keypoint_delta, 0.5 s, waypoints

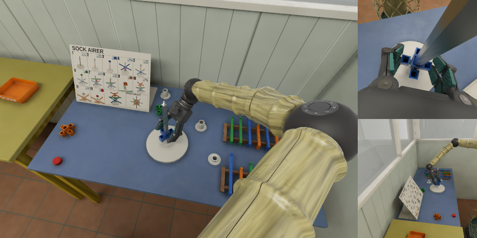R -48 712 448, -51 75 -42, -64 0 77, 71. Camera 1552, 1 80 59, 100 -1 0

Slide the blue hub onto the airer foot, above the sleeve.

R500500500513500484488501514
